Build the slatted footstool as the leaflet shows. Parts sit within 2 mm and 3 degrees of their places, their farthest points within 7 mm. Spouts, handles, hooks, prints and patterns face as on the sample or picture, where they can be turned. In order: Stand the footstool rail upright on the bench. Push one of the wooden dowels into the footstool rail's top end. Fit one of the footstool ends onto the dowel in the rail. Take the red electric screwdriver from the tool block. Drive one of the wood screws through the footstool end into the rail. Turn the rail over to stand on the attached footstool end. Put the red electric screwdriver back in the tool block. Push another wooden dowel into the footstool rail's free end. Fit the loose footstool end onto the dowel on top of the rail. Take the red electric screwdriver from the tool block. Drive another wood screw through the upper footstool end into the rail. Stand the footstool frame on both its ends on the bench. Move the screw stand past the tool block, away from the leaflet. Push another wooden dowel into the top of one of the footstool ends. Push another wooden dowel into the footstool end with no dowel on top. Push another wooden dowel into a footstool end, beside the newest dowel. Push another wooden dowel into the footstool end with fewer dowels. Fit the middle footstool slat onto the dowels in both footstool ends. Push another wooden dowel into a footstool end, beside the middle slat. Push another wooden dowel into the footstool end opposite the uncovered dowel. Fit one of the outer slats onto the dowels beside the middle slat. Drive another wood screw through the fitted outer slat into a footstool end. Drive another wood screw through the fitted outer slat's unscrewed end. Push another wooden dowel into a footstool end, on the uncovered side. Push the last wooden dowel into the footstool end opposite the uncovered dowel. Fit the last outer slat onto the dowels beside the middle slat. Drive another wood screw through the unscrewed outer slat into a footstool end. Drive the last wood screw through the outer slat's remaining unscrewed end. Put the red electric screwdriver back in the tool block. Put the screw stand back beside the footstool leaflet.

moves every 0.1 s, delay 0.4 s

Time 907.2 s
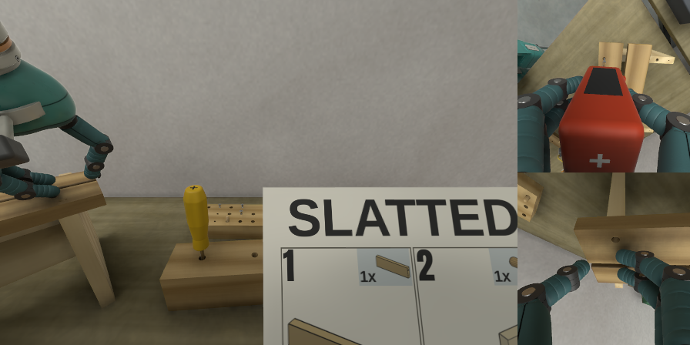C522 R436523305474585546425512435028t500476646i512521645m488522647e525458280 L393480257499600497429502571035t500525644i512473646m488473646e366444193 E500522

Ri500507503 L500503500
L500502501
Ri500508504 L500501501
hold
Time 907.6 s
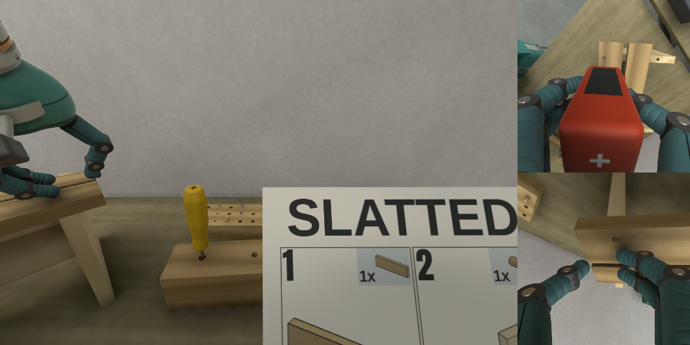C522 R436523305474585546425512435028t500476646i512521645m488522647e525458280 L393481257499600497429502571035t500525644i512473646m488473646e366444193 E500522

hold
Ri500509503
hold
Ri500510503
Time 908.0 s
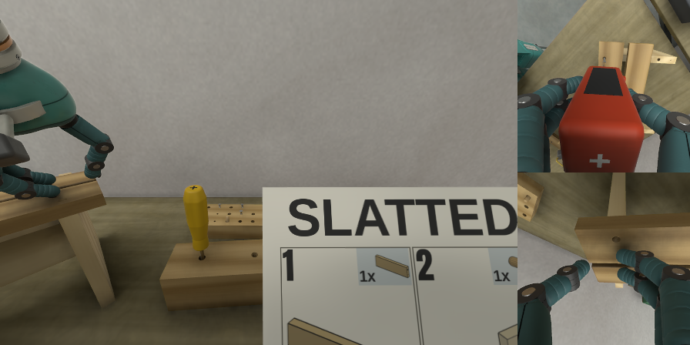C522 R436523305474585546425512435028t500476646i512521646m488522647e525458280 L393482257499600497429501571035t500525644i512473646m488473646e366444193 E500522

hold
Ri500510503 L499500501
Ri500511503
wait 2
Ri500511503 L500502500
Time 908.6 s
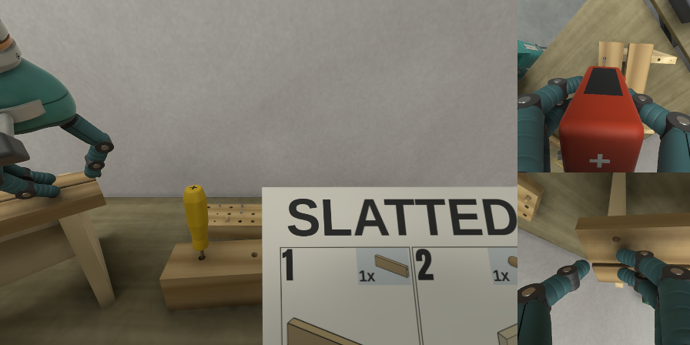C522 R436523305474585546425512435029t500476646i512521647m488522647e525458280 L393482257499600497429501571035t500525644i512473646m488473646e366444193 E500522

L500505499
Ri500512503 L499506500
L499505501
L500504501
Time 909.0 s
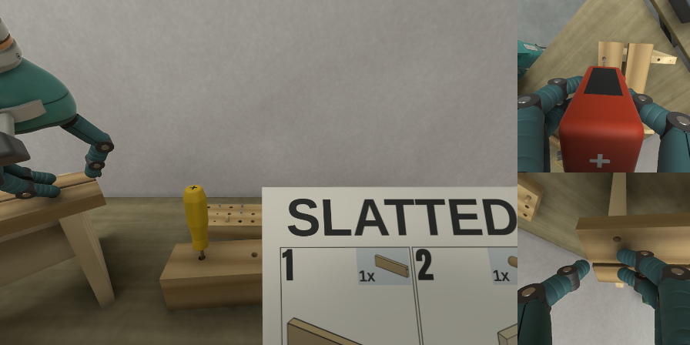C522 R436523305474585546425512435029t500476646i512522647m488522647e525458280 L393482257499600497429501571035t500525644i512473646m488473646e366444193 E500522

L500503500
Ri500512502
hold
Ri500513502
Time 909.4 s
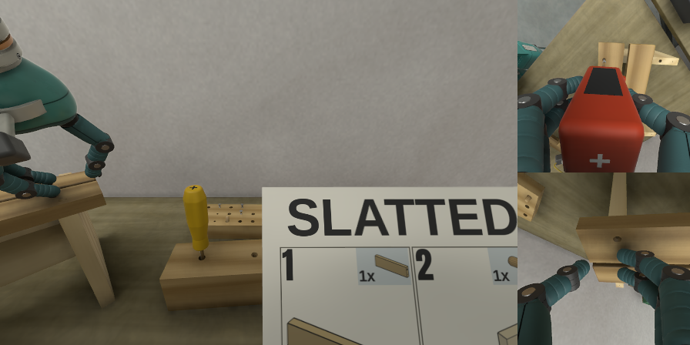C522 R436523305474585546425512435029t500476646i512522647m488522647e525458280 L393485257499600497429501571035t500525644i512473646m488473646e366444192 E500522

hold
Ri500512503
L500501501
L500504501
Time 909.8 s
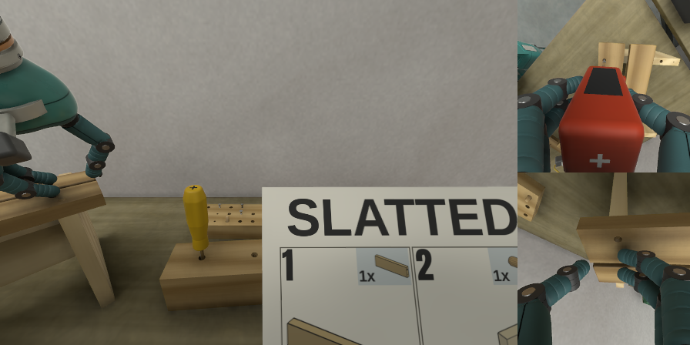C522 R436523305474585546425512435029t500476646i512523646m488522647e525458280 L393486257499600497429501571035t500525644i512473646m488473646e366444191 E500522

L500505500
Ri500512504 L499505500
hold
hold
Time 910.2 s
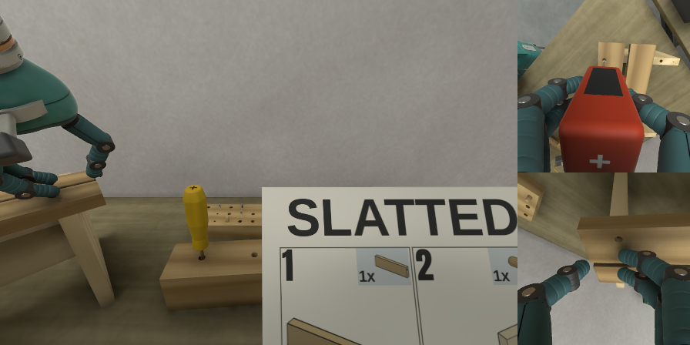C522 R436523306474585546425512435030t500476646i512523646m488522647e525458280 L393486257499600498429501571035t500525644i512473646m488473646e366444191 E500522

hold
hold
L499504500
hold
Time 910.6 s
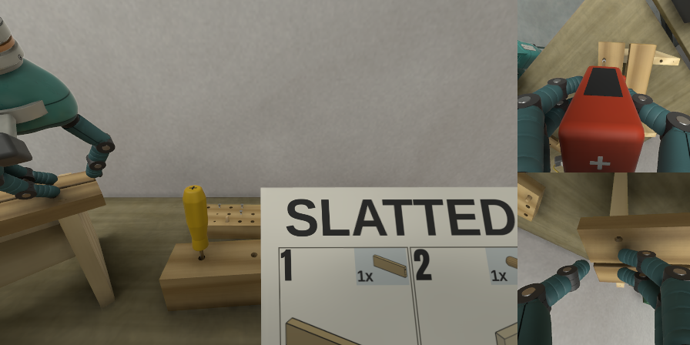C522 R436523306474585546425512435029t500476646i512523646m488522647e525458280 L393486257499600498429501571035t500525644i512473646m488473646e366444191 E500522

hold
L499506500
L499508500
L499510500
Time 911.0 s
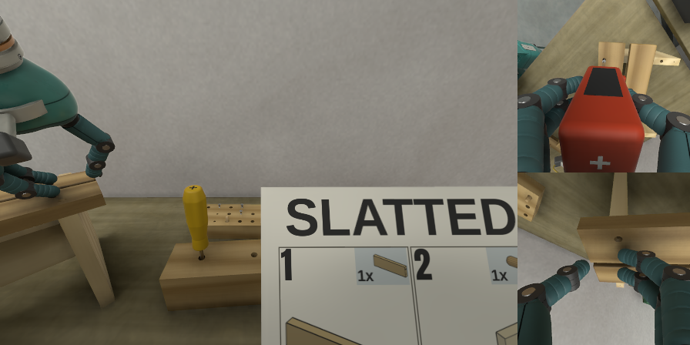C522 R436523306474585546425512435029t500476646i512523646m488522647e525458280 L393486257499600497429501570035t500525644i512473646m488473646e366444192 E500522

hold
L498511500t500456473m500538483
Ri500511503
hold
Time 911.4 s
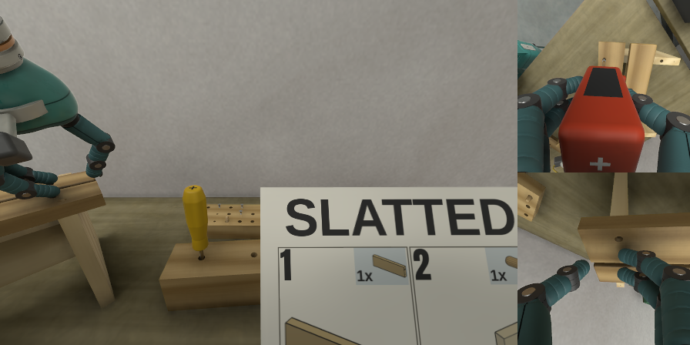C522 R436523306474585546425512435030t500476646i512523647m488522647e525458280 L393487257499600498429501570034t500525644i512473646m488473646e366444191 E500522

L498511500
hold
L498511499
hold
